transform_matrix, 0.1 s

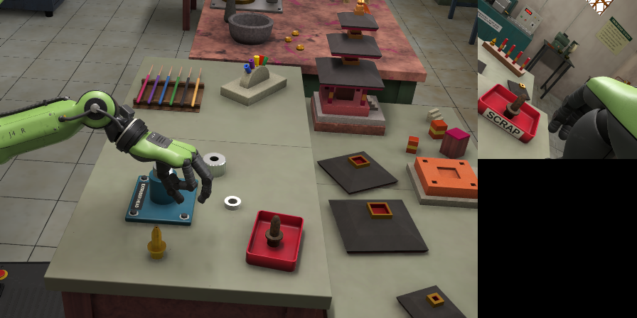R 526 -364 128, 32 -18 -93, 89 -27 36, 31, tips 15 24 124, 24 70 126, 6 70 126, -10 40 66. Base. Camera 518 -1207 749, 9 84 -54, 100 -7 6
matrix: 0.319 0.891 0.323 0.526 0.945 -0.272 -0.182 -0.364 -0.075 0.363 -0.929 0.128; gripper: 0.031; thumb: 0.015 0.024 0.124; index: 0.024 0.070 0.126; middle: 0.006 0.070 0.126; ring: -0.010 0.040 0.066
base: 0.000 0.000 0.000

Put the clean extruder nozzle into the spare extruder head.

matrix: 0.260 0.909 0.325 0.476 0.960 -0.208 -0.186 -0.367 -0.102 0.360 -0.927 0.126; index: 0.024 0.070 0.125; ring: -0.010 0.040 0.065
